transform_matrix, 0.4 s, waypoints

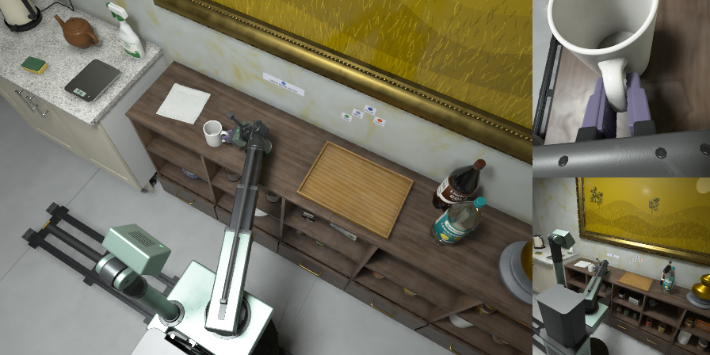R 668 398 345, -17 78 -60, 98 22 0, 14. Base. Camera -63 -225 1764, 40 24 -89, 50 -86 0
matrix: -0.127 0.976 -0.175 0.668 0.583 0.216 0.783 0.398 0.802 -0.003 -0.597 0.345; gripper: 0.014
base: 0.000 0.000 0.000

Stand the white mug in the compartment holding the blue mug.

matrix: -0.120 0.976 -0.180 0.667 0.557 0.216 0.802 0.396 0.822 -0.004 -0.569 0.350; gripper: 0.000
